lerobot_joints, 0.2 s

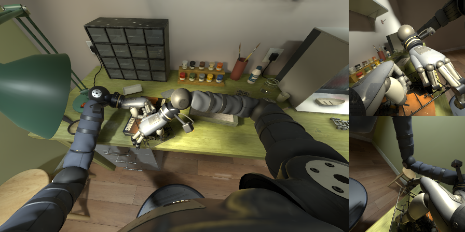R joints 62 38 -71 122 91 -56 -22, 353 19 30, -7 21 -98, -11 97 22, 86, tips 15 -5 124, 24 96 125, 6 96 125, -10 40 66, -21 39 60. L joints 39 14 -26 92 95 -92 -33, 444 -7 58, -41 -42 -81, -6 90 -43, 0, tips 21 -44 80, 17 -47 124, 6 -43 74, -10 -40 66, -22 -39 60. Torso joints 513. Camera 123 -20 468, 60 -17 -78, -27 -96 0
{"right_j1.pos": 61.5, "right_j2.pos": 38.2, "right_j3.pos": -70.8, "right_j4.pos": 121.8, "right_j5.pos": 91.1, "right_j6.pos": -56.1, "right_j7.pos": -22.3, "right_grip.pos": 89, "right_thumb_x.pos": 14.9, "right_thumb_y.pos": -4.8, "right_thumb_z.pos": 124.2, "right_index_x.pos": 23.5, "right_index_y.pos": 96.1, "right_index_z.pos": 125.4, "right_middle_x.pos": 6.4, "right_middle_y.pos": 96.2, "right_middle_z.pos": 125.1, "right_ring_x.pos": -9.8, "right_ring_y.pos": 39.9, "right_ring_z.pos": 66.0, "right_little_x.pos": -21.5, "right_little_y.pos": 38.8, "right_little_z.pos": 59.8, "left_j1.pos": 38.8, "left_j2.pos": 13.8, "left_j3.pos": -25.8, "left_j4.pos": 91.7, "left_j5.pos": 95.4, "left_j6.pos": -92.1, "left_j7.pos": -32.7, "left_grip.pos": 0, "left_thumb_x.pos": 20.8, "left_thumb_y.pos": -44.4, "left_thumb_z.pos": 80.1, "left_index_x.pos": 17.5, "left_index_y.pos": -46.7, "left_index_z.pos": 124.2, "left_middle_x.pos": 6.4, "left_middle_y.pos": -43.4, "left_middle_z.pos": 74.2, "left_ring_x.pos": -9.7, "left_ring_y.pos": -40.3, "left_ring_z.pos": 66.1, "left_little_x.pos": -22.5, "left_little_y.pos": -39.2, "left_little_z.pos": 60.1, "t1.pos": 512.8}

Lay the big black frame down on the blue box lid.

{"right_j1.pos": 61.5, "right_j2.pos": 38.3, "right_j3.pos": -70.8, "right_j4.pos": 121.8, "right_j5.pos": 91.1, "right_j6.pos": -56.1, "right_j7.pos": -22.3, "right_grip.pos": 90, "right_thumb_x.pos": 14.8, "right_thumb_y.pos": -5.1, "right_thumb_z.pos": 123.5, "right_index_x.pos": 23.4, "right_index_y.pos": 96.9, "right_index_z.pos": 125.2, "right_middle_x.pos": 6.3, "right_middle_y.pos": 96.2, "right_middle_z.pos": 124.9, "right_ring_x.pos": -9.9, "right_ring_y.pos": 39.8, "right_ring_z.pos": 66.0, "right_little_x.pos": -21.3, "right_little_y.pos": 38.8, "right_little_z.pos": 59.7, "left_j1.pos": 38.8, "left_j2.pos": 13.8, "left_j3.pos": -25.8, "left_j4.pos": 91.7, "left_j5.pos": 95.4, "left_j6.pos": -92.1, "left_j7.pos": -32.7, "left_grip.pos": 0, "left_thumb_x.pos": 20.8, "left_thumb_y.pos": -44.5, "left_thumb_z.pos": 80.1, "left_index_x.pos": 17.2, "left_index_y.pos": -46.6, "left_index_z.pos": 124.3, "left_middle_x.pos": 6.0, "left_middle_y.pos": -43.5, "left_middle_z.pos": 73.8, "left_ring_x.pos": -9.9, "left_ring_y.pos": -39.6, "left_ring_z.pos": 66.6, "left_little_x.pos": -22.5, "left_little_y.pos": -39.3, "left_little_z.pos": 60.1, "t1.pos": 512.8}
